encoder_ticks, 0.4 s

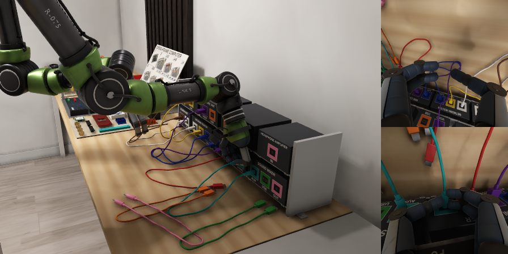R joints -7 22 67 -32 -85 -83, 623 -196 832, 11 15 -98, -8 99 14, 2, tips 0 -9 125, 12 11 130, -12 10 130. L joints -35 -6 110 -29 -108 -60, 406 38 879, 21 -25 -95, 5 97 -24, 20, tips 0 19 129, 12 -18 131, -12 -18 131. Torso joints 697. Base. Camera 113 -978 1305, 39 85 -36, 91 -42 0
1972,2296,2814,1682,1084,1103,2,0,-9,125,12,11,130,-12,10,130,1646,1978,3301,1717,821,1367,20,0,19,129,12,-18,131,-12,-18,131,697,0,0,2048

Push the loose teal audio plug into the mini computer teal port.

1971,2292,2820,1685,1079,1101,11,0,-14,125,12,16,131,-12,15,130,1646,1977,3302,1716,821,1367,20,0,19,129,12,-18,131,-12,-18,131,697,1,0,2048
